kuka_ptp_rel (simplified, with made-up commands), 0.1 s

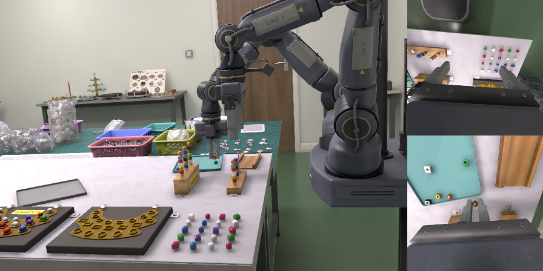R joints -22 48 -2 87 -22 54 -54, 500 -41 914, 0 0 -100, -100 0 0, 12. L joints -6 0 -14 105 -21 73 -2, 363 330 1079, 0 0 -100, 0 100 0, 110. Torso joints 525. Base. Camera 208 1390 1297, 22 -95 -21, -98 -20 -8

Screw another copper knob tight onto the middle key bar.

R: PTP_REL {A1 -0.80, A2 -0.42, A3 1.18, A4 0.28, A5 -0.60, A6 0.83, A7 -2.14}
R: GRIP(0.0)
